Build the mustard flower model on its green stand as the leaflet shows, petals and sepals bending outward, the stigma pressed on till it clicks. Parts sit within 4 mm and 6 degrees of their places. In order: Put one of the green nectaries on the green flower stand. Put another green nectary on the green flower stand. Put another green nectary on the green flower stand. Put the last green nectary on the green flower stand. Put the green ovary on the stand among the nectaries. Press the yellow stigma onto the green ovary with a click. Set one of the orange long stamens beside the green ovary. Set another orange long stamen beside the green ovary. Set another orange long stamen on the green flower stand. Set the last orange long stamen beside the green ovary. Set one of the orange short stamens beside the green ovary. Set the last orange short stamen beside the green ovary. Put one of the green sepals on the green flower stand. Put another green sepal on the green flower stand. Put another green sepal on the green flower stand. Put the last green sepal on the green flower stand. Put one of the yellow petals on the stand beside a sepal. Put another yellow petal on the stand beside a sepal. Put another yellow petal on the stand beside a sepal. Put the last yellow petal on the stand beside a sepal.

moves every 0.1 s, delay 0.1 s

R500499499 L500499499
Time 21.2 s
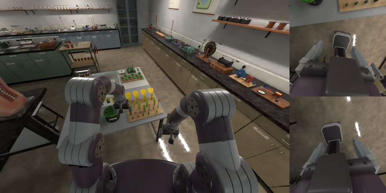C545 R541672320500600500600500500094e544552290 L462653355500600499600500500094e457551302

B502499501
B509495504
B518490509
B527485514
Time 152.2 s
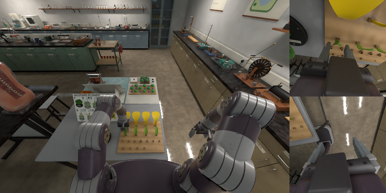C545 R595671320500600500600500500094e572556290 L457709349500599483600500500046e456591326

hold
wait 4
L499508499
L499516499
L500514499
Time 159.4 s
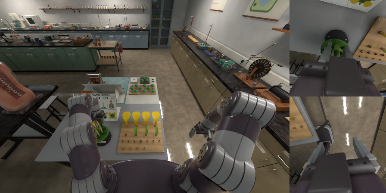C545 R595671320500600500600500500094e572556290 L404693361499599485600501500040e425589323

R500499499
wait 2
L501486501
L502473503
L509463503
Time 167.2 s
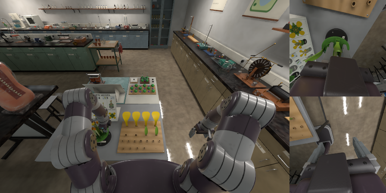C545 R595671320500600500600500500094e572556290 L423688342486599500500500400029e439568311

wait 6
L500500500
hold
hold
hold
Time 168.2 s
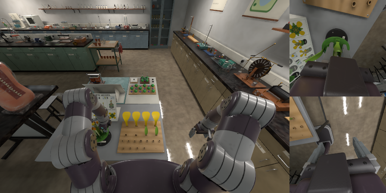C545 R595671320500600500600500500094e572556290 L423688342486599500500500400029e439569311

hold
L499500499501500499500
L498501500
L498502500501500499500
L499503499
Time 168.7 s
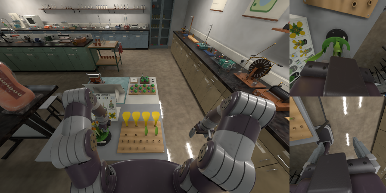C545 R595671320500600500600500500094e572556290 L423689342488599501499501400029e438569312

L500504498
L500504499
L500504500
L500505500
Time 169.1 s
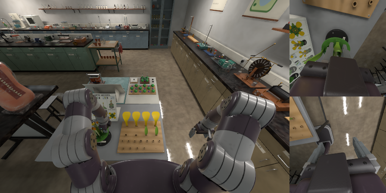C545 R595671321500600500600500500094e572556290 L423690342488599501499501400029e438570312

L500504500
L500504500
L500504500
L500503500
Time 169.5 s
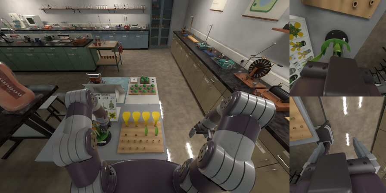C545 R595671321500600500600500500094e572556290 L423693342488599501500501400029e438572313

L500502500
hold
hold
L500499499500500500500
hold
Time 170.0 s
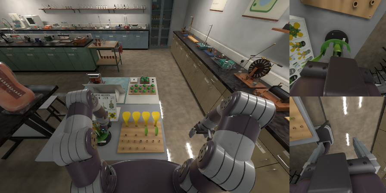C545 R595671321500600500600500500094e572556290 L423693342487599501500501400029e437573314

hold
hold
L500500499501500500511
hold
hold
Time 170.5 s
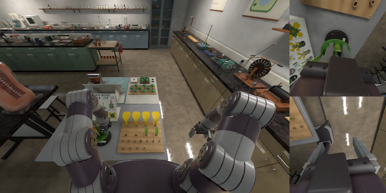C545 R595671321500600500600500500094e572556290 L423693342487599501500501400039e438573314

hold
hold
hold
L501489499
L503479499500500499500
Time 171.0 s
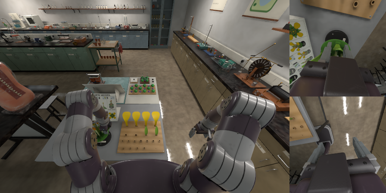C545 R595671320500600500600500500094e572556290 L423693342487599501500501400040e438573314

L511479500501499499500
L521486501501496499500
L537493504501487497500
L551498506502477496500
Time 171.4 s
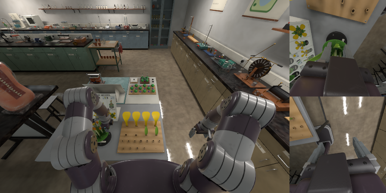C545 R595671321500600500600500500094e572556290 L430686343489599502505502400040e441567311

L559503506501469495500
L562506505499463494504
L562508504498459494500
L561510503497457496503
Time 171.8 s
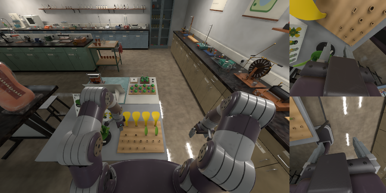C545 R595671321500600500600500500094e572556290 L455687345494600498551501414044e454568313

L560511503496456497500
L560513504495457499500
L561516504494459500500
L560518504494463501500
